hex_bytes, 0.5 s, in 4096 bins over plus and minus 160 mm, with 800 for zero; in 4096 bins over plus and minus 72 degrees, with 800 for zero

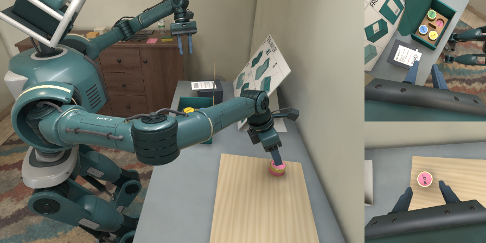R 259 532 564, 41 91 4, 9 1 -100, 66. L 2 394 1080, 9 90 -43, -98 1 -19, 32. Base. Camera 632, -2 58 81, 100 4 0

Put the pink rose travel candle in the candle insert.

90982A89080080080065A800800800800800800B4E800800800
